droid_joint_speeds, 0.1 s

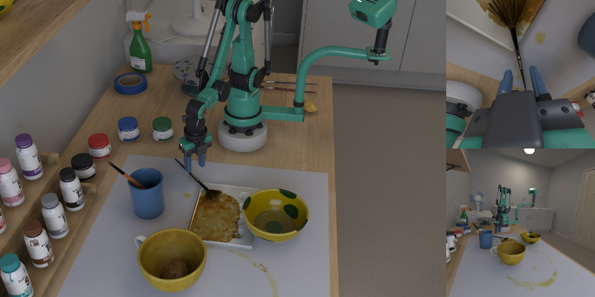R joints 20 9 144 -5 92 -63, 221 -97 61, -7 -7 -100, 68 -74 0, 30. Camera 1190 133 865, -79 -13 -60, -16 99 0

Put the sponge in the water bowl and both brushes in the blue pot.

[0.00, 0.00, 0.00, 0.00, 0.00, 0.00, 0.61]
